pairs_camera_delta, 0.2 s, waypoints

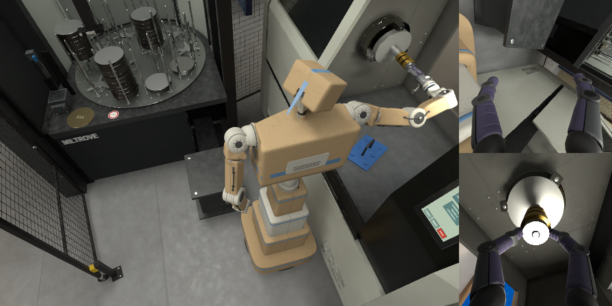R 991 -469 1587, -23 -79 57, -89 -7 -46, 39, tips 0 -27 145, 0 28 146. L 48 221 1870, -4 -31 95, -57 -78 -27, 126, tips 0 75 146, 0 -74 147. Base. Camera 2433, -6 -57 -82

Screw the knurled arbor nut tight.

R: position x=-1 y=+0 z=+0 rotation rx=-6.3 ry=-22.2 rz=+16.0 grip=-15 thumb thumb_x=+0 thumb_y=+30 thumb_z=-13 index index_x=+0 index_y=-43 index_z=-21 | L: position x=+0 y=+0 z=+0 | base forward=+0 left=+0 turn_left=+0.0
